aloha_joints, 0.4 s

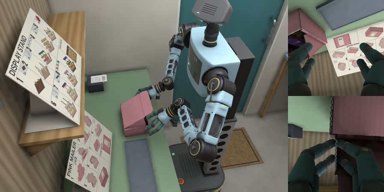R joints -1 50 -65 118 -54 -60 5, 408 -155 923, 91 4 -41, -7 100 -6, 0, tips 19 -6 130, 19 7 130, -19 6 130, -19 -8 131. L joints 38 49 -96 137 -16 -87 -18, 374 122 983, 76 -5 -65, 27 93 25, 91, tips 19 53 131, 19 -53 131, -19 -54 131, -19 54 131. Torso joints 843. Base. Camera 515 973 2068, -9 -70 -70, -99 15 -2
[0.658, 0.852, -1.668, 2.397, -0.285, -1.522, -0.318, 0.81, 0.019, 0.053, 0.131, 0.019, -0.053, 0.131, -0.019, -0.054, 0.131, -0.019, 0.054, 0.131, -0.012, 0.867, -1.139, 2.052, -0.949, -1.044, 0.096, 0.00, 0.019, -0.006, 0.130, 0.019, 0.007, 0.130, -0.019, 0.006, 0.130, -0.019, -0.008, 0.131, 0.843, 0.000, 0.000, 0.000]

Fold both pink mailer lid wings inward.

[0.983, 0.634, -1.458, 2.373, 0.539, -1.748, -0.774, 0.82, 0.019, 0.054, 0.131, 0.019, -0.054, 0.131, -0.019, -0.054, 0.131, -0.019, 0.054, 0.131, -0.012, 0.868, -1.140, 2.050, -0.953, -1.043, 0.096, 0.00, 0.019, 0.005, 0.124, 0.019, -0.014, 0.118, -0.019, -0.014, 0.118, -0.019, 0.014, 0.119, 0.844, 0.000, 0.000, 0.000]
